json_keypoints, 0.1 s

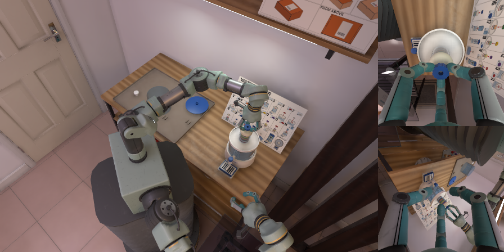R 355 -251 298, -1 77 -64, -1 64 77, 40, tips 0 -28 147, 24 14 147, -24 14 147. L 568 73 275, 0 0 -100, 52 86 0, 27, tips 0 21 146, 19 -12 146, -18 -10 146. Base. Camera 57 -494 1268, 20 55 -81, 94 -35 -2
{"right": {"points": [356.0, -342.4, 375.2, 354.8, -269.8, 275.0, 354.4, -231.2, 321.1], "thumb": [0.0, -28.3, 146.6], "index": [24.4, 13.7, 146.8], "middle": [-24.1, 14.1, 146.8]}, "left": {"points": [568.1, 72.3, 395.4, 579.7, 92.6, 275.4, 555.7, 52.8, 275.4], "thumb": [0.0, 21.5, 146.0], "index": [18.6, -11.6, 146.2], "middle": [-17.6, -10.4, 146.0]}, "base": [0.0, 0.0, 0.000]}

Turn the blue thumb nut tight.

{"right": {"points": [356.1, -342.2, 375.3, 355.0, -269.5, 275.1, 354.6, -230.9, 321.3], "thumb": [0.0, -29.0, 147.4], "index": [24.4, 13.6, 146.8], "middle": [-24.7, 13.7, 146.9]}, "left": {"points": [568.1, 72.7, 395.3, 582.9, 79.4, 275.4, 553.9, 66.8, 275.3], "thumb": [0.0, 10.6, 141.6], "index": [4.1, -1.2, 138.7], "middle": [-1.8, -2.0, 137.9]}, "base": [0.0, 0.1, 0.000]}
